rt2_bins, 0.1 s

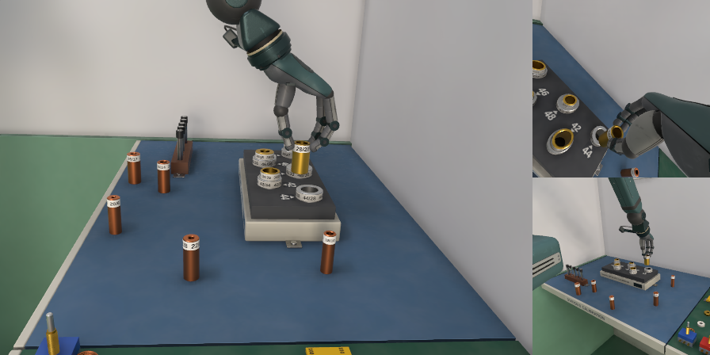R 678 -184 151, -1 0 -100, 95 -31 -1, 21, tips 15 30 124, 24 65 126, 7 65 125. Camera 284 -807 356, 45 83 -34, 89 -46 5

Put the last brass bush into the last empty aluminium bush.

0 130 127 125 128 128 128 239 128 128 128 128 128 128 128 128 128
